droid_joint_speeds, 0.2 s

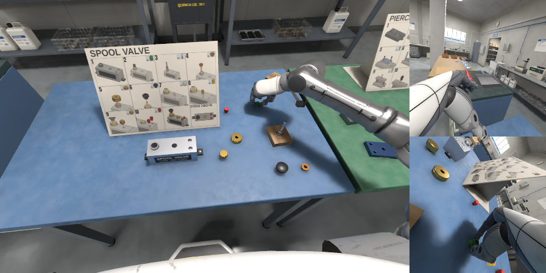R joints 36 58 -40 101 77 -50 -45, 677 -286 23, 33 -5 -94, 26 97 4, 5, tips 16 35 134, 17 64 135, 7 47 74, -11 43 66. L joints -30 80 58 144 -135 98 -57, 412 514 330, 75 6 -66, -7 -98 -18, 104, tips 9 10 133, 25 -112 135, 6 -113 135, -11 -113 131. Torso joints 740. Base. Head -6 54. Camera 126 -7 579, 58 -6 -81, -10 -100 0

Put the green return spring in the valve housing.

[0.07, 0.09, 0.05, 0.17, 0.03, -0.11, 0.14, 1.00, 0.000, 0.000, 0.000, 0.000, 0.000, 0.000, 0.000, 0.001, -0.013, 0.000, 0.005, -0.010, 0.00, -0.01, 0.01, 0.00, 0.00, 0.00, -0.01, 0.00, 0.000, 0.000, 0.000, 0.000, 0.000, 0.000, 0.000, 0.000, 0.000, 0.000, 0.000, 0.000, 0.000, 0.000, 0.000, 0.00, 0.00, 0.00]
